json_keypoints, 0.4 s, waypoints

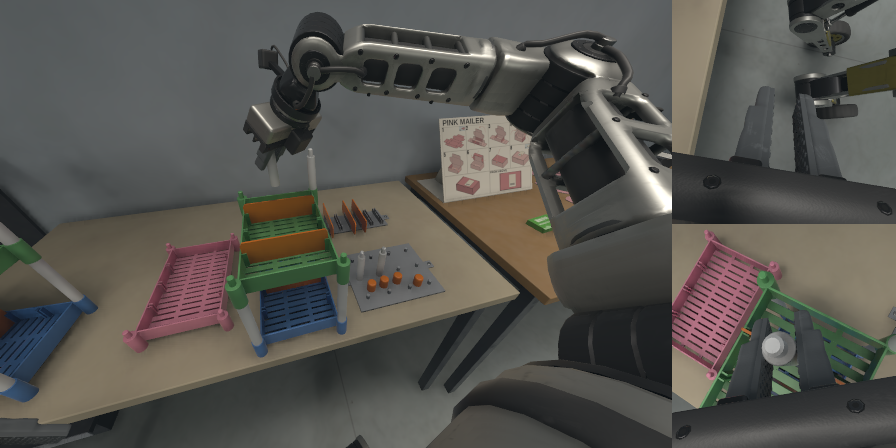R 534 -137 310, 58 27 -77, 42 -91 0, 17. L 298 190 155, -15 -55 -82, -96 27 0, 16. Base. Head -30 37. Camera 115 -44 470, 69 -40 -61, -50 -86 0
{"right": {"points": [464.5, -169.4, 402.4, 526.6, -120.6, 310.2, 542.0, -154.1, 310.2]}, "left": {"points": [315.5, 256.1, 253.9, 280.4, 194.7, 155.3, 314.7, 185.2, 155.5]}, "base": [0.0, 0.0, 0.000], "head": [-0.527, 0.650]}

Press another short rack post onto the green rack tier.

{"right": {"points": [511.4, -124.1, 386.6, 580.9, -88.5, 295.0, 587.6, -107.3, 295.0]}, "left": {"points": [315.9, 256.3, 253.8, 280.8, 194.7, 155.3, 315.2, 185.2, 155.4]}, "base": [0.1, -0.1, 0.000]}
